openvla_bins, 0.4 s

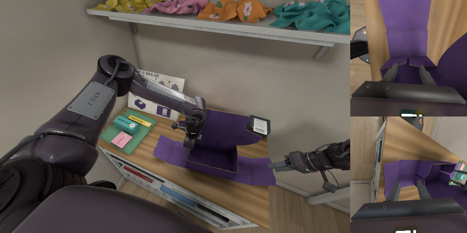R 440 227 575, -50 46 74, -86 -37 -35, 44. L 80 160 693, 0 67 74, 39 -68 62, 59. Base. Camera 726, 0 -67 -74

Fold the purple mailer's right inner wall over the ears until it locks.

174 145 134 109 147 163 103 128 128 128 128 128 128 138 128 128 128
